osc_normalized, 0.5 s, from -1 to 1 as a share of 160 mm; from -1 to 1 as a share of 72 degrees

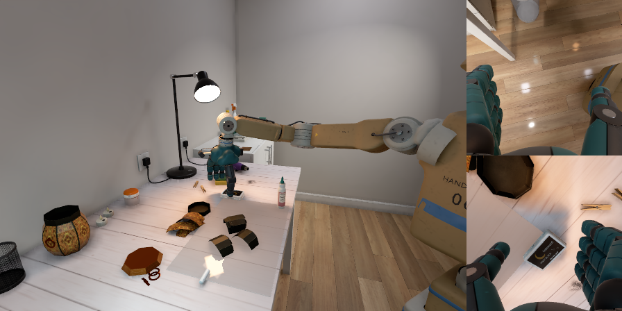R 462 -718 83, 1 -15 -99, -8 -99 15, 119, tips 0 -74 180, 43 71 184, 14 71 184, -14 71 184, -43 71 184. L 645 256 5, 21 -38 -90, -84 -55 3, 156, tips 0 97 180, 43 -93 183, 14 -93 183, -14 -93 183, -43 -93 183. Camera 832 153 488, -41 -86 -29, -90 44 -2

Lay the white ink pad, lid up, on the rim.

[-0.194, -0.045, -0.022, 0.069, 0.007, 0.407, -0.52, 0.000, 0.000, 0.000, 0.000, 0.000, 0.000, 0.000, 0.000, 0.000, 0.000, 0.000, 0.000, 0.000, 0.000, 0.000, 0.000, 0.000, 0.000, 0.000, 0.000, 0.000, -1.00, 0.000, 0.000, 0.000, 0.000, 0.000, 0.000, 0.000, 0.000, 0.000, 0.000, 0.000, 0.000, 0.000, 0.000, 0.000]
